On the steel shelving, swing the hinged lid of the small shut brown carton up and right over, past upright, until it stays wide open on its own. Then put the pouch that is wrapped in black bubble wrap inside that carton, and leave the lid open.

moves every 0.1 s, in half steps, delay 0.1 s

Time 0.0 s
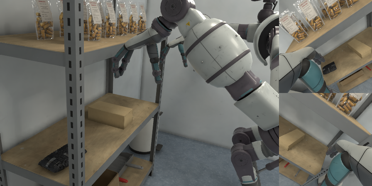C520 R556571592500600501408499538119t521486652i530630654m506630655e623529689 L504554444500600499593500462119t521513652i530370654m506370654e607568391

hold
R500502496498500500500 L502504504500502502500
R501506490492502497500 L505512510497506506500
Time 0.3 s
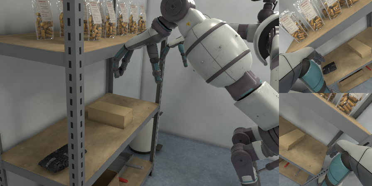C520 R556571592500600501408499538119t521486652i530630654m506630655e623529689 L504554444500600499592500462119t521513652i530370654m506370654e607568391

R500516480485506493500 L508526523495514512500
R501526468475510488500 L511538535492520517500
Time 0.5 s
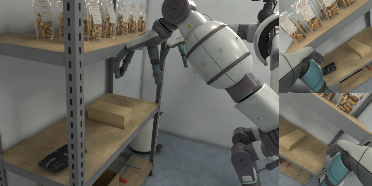C520 R556572590501600497408502539119t521486652i530630654m506630655e623530689 L505556446497600498591502459119t521513652i530370654m506370654e607570391

R502534456463514485500 L518554548490526525500
R507538446454518480500 L523568558487534531500
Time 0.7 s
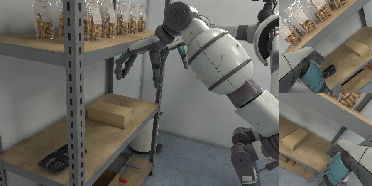C520 R557575586505599487410511542119t521486652i530630654m506630655e622534688 L506560449490599495587507452119t521514652i530370654m506370654e610575393

R511544439444524473500 L526578566487540535500
R516548431437530465500 L526582568487542537500
